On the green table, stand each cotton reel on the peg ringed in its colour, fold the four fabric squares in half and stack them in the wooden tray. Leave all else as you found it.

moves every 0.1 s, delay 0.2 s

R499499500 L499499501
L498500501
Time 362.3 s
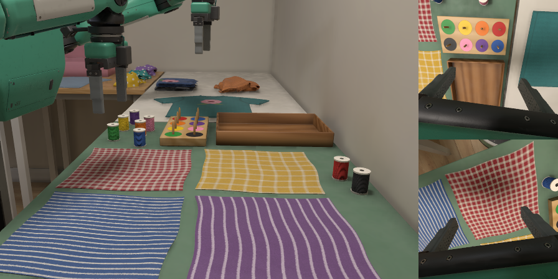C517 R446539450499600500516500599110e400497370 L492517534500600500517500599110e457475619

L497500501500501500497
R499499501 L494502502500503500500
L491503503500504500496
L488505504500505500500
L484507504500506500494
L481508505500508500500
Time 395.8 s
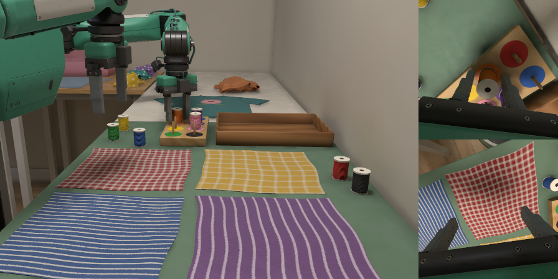C517 R446539450499600500516500599110e400497370 L474565528500600500581501558048e462499620

L497472501
L487475501
L476482501500500500503e497488502
L469491502e497490503
L465498502
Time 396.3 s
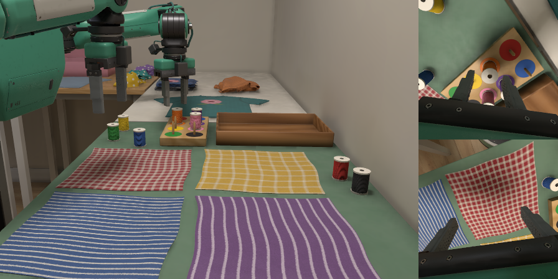C517 R446539450499600500516500599110e400497370 L471553528500600500581500558048e461494621

L464501502
L464501502
L464501502
L464502502
L465504502
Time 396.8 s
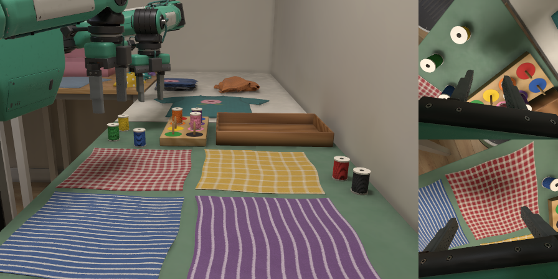C517 R446539450499600500516500599110e400497370 L452552530500600500581500558051e460491622

L467507501e503498492
L474517501e505506493
L484526501e505514493
L492530501e505520497
L497529501e503520496
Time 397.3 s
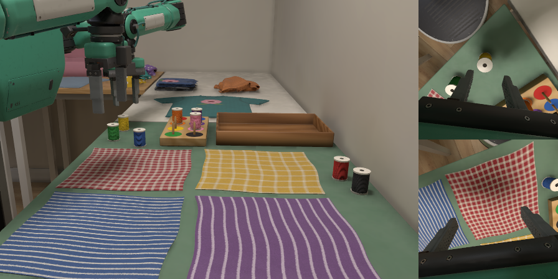C517 R446539450499600500516500599110e400497370 L434558531500600500581500558051e463493618

L499524501
L500518501
L500511500
L499507500
hold
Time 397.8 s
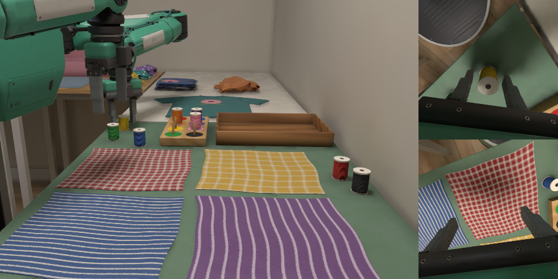C517 R446539450499600500516500599110e400497370 L433571531500600500581500558051e464501617

hold
L499499501500500500494
hold
L499499500500500500494
hold
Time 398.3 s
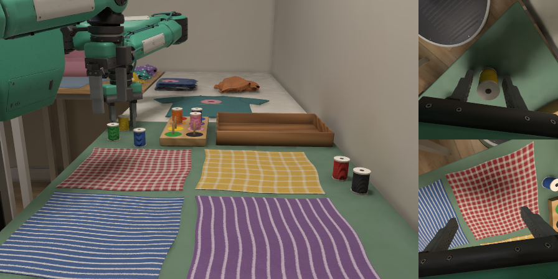C517 R446539450499600500516500599110e400497370 L433573531500600500581500558046e464502617

L500500500500500499494
L500500501
L499499501500500500494
hold
L499499500500500500494
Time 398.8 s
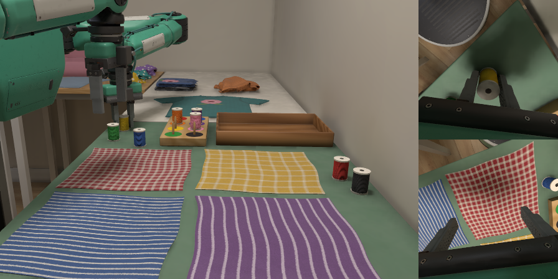C517 R446539450499600500516500599110e400497370 L433573531500600500581500558034e464502617

hold
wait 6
L499497501
L499494501
L499489500
L500483500
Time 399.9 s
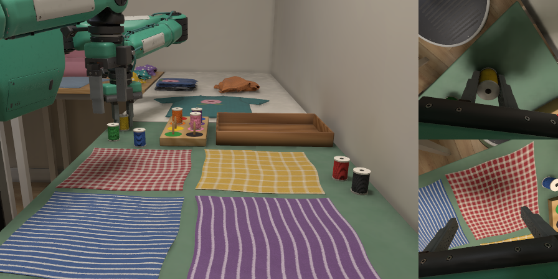C517 R446539450499600500516500599110e400497370 L433572531500600500581500558030e464502617

L499477501
L499473501
L501469500
L504468498e496479502
L512472495
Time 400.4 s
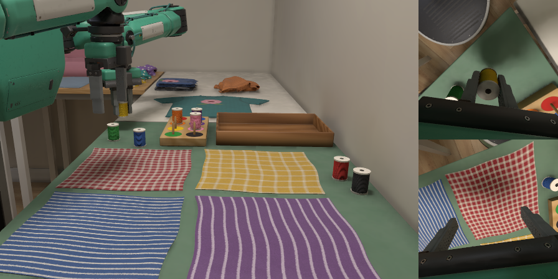C517 R446539450499600500516500599110e400497370 L433560531500600500581500558030e463496618

L521480492
L528489489
L530496488
L530498488
L531498488
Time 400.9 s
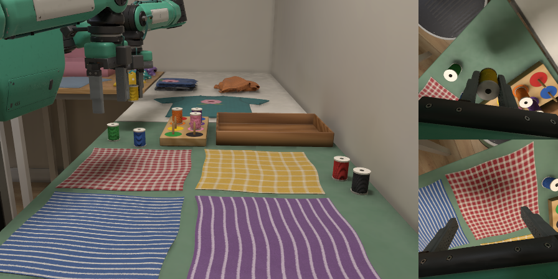C517 R446539450499600500516500599110e400497370 L444549526500600500581500558030e462488618

L531498488
L531499489e504501490
L531499489e504500489
L530499488e504500489
L527503489
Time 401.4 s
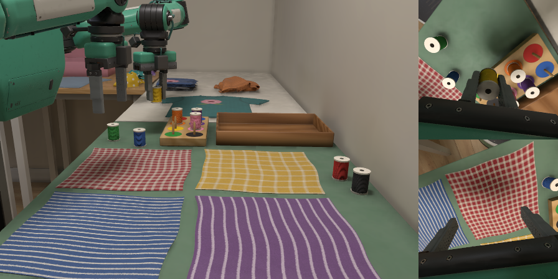C517 R446539450499600500516500599110e400497370 L461549519500600500581500558030e464490613

L523507492
L513511496
L504514499
L500511500
L499507501
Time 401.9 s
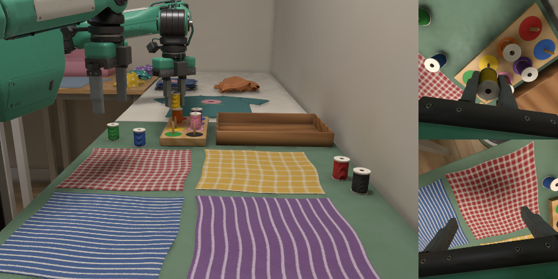C517 R446539450499600500516500599110e400497370 L473553514500600500581500558030e466492607

hold
L499500501
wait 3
L499500500
L499501500
L499503501
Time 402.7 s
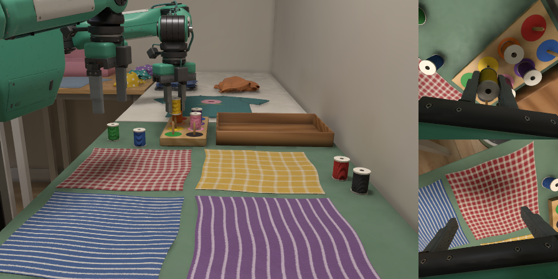C517 R446539450499600500516500599110e400497370 L473556514500600500581500558030e467494607

L499504501
L499504501
L499505501
L499505501
L499505500
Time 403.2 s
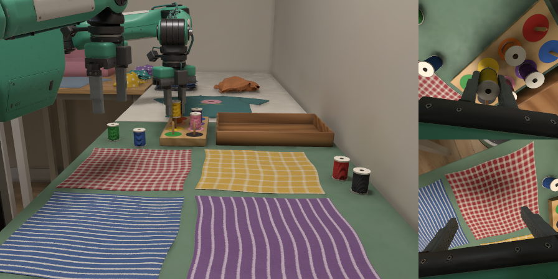C517 R446539450499600500516500599110e400497370 L473558514500600500581500558030e467495607

L499504500
L499504501
L499505501
L499505501
L499504501
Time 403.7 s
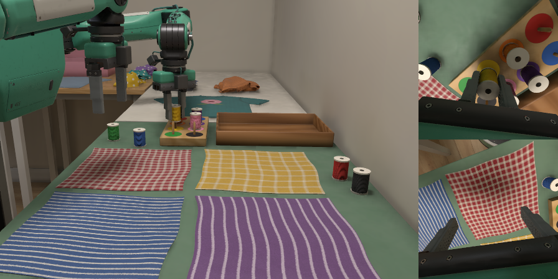C517 R446539450499600500516500599110e400497370 L473561514500600500581500558030e467497607

L499505501
L499505500
L499505500
L500504501
L500504501
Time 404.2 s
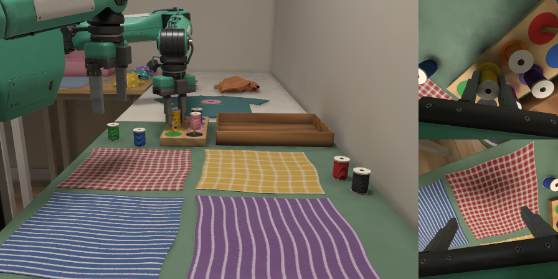C517 R446539450499600500516500599110e400497370 L473564514500600500581500558030e467499607

L499503501
hold
L499500500
hold
hold
L499499501500500500518
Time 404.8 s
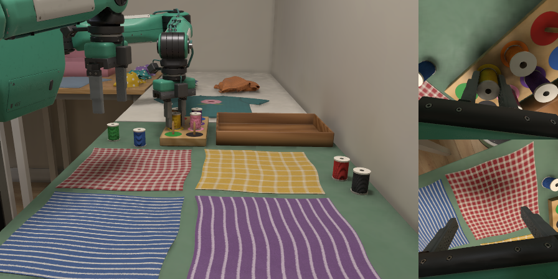C517 R446539450499600500516500599110e400497370 L473567514500600500581500558030e467500607

hold
hold
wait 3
L499497501
L499494501
L499490500e500494499
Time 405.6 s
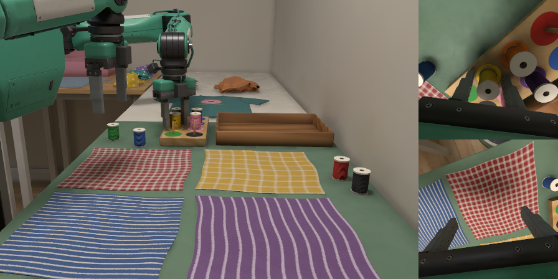C517 R446539450499600500516500599110e400497370 L473566514500600500581500558048e467500607

L500485500e499489501
L499479501
L497475501
L491475499
L483477497
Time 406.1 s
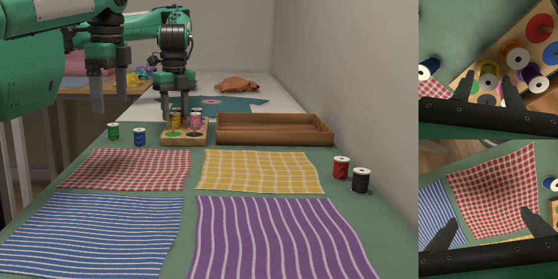C517 R446539450499600500516500599110e400498370 L473560514500600500581500558048e467496607

L474486495
L469496494
L467501494
L466501494500500500503e502496489
L466501494e503497489
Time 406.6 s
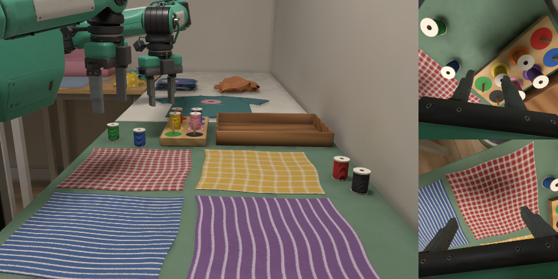C517 R446539450499600500516500599110e400497370 L463551512500600500581500558048e467491605

L466501494e503498488
L466502494e503498486
L466502494e503499484
L468505494e503500483
L471511495
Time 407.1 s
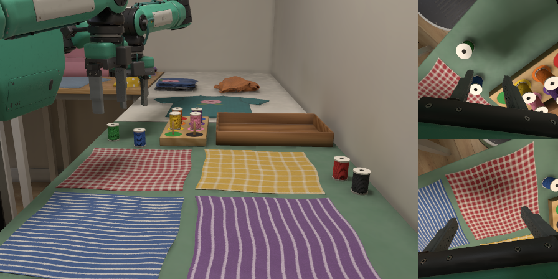C517 R446539450499600500516500599110e400497370 L444552509501600500581499558051e468489598

L480520497
L490528499
L496529500
L498526501
L499520501
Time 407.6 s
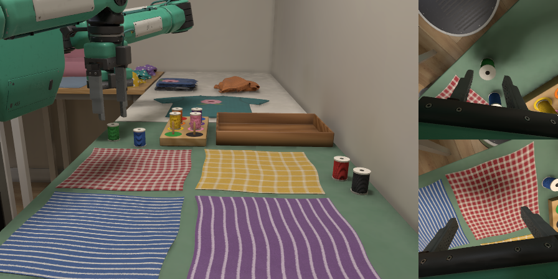C517 R446539450499600500516500599110e400497370 L431561506500600500581499558051e470493590

L500515501
L500511501
L500506501
hold
L499500501
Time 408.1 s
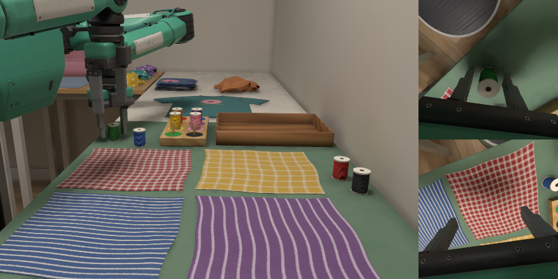C517 R446539450499600500516500599110e400497370 L431572506500600500581500558051e471500589

L499499501499500500494
hold
L500499501500500500494
L499500500500500500494
L499500500500500500494
